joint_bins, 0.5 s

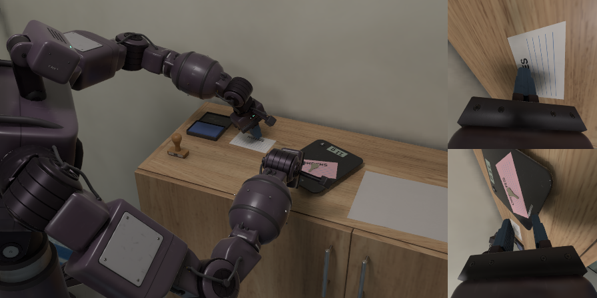R joints 57 21 -31 86 -137 56 -96, 748 22 67, 50 59 -63, -41 -48 -78, 35. L joints 72 61 -67 86 -120 65 -27, 744 306 22, 33 9 -94, -91 -24 -35, 0. Torso joints 177. Camera 232 -1045 940, 24 79 -56, 95 -32 -5

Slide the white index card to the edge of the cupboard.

63 137 130 211 94 113 143 97 126 125 126 131 123 128 135 1 128
